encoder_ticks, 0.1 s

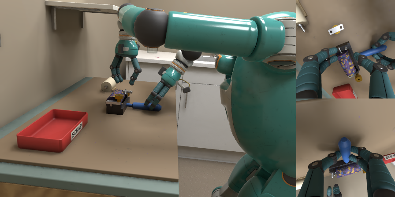R joints 108 27 -88 121 52 -79 32, 399 91 34, 51 23 -83, -10 97 21, 18, tips 0 -19 145, 12 18 146, -12 15 145. L joints 101 39 -66 85 -89 97 -131, 508 44 100, 0 0 -100, -95 32 1, 39, tips 0 28 145, 12 -28 146, -12 -28 146. Torso joints 454. Base. Camera 254 934 309, 17 -94 -29, -98 -20 7
3274,2360,1041,3420,2635,1149,2408,18,0,-19,145,12,18,146,-12,15,145,3196,2491,1298,3017,1036,3154,556,39,0,28,145,12,-28,146,-12,-28,146,454,0,0,2048

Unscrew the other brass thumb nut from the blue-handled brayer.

3274,2360,1041,3420,2636,1150,2407,3,0,-9,142,12,7,142,-12,10,144,3165,2579,1313,3094,1045,3156,439,34,0,25,144,12,-26,146,-12,-26,146,454,0,0,2048
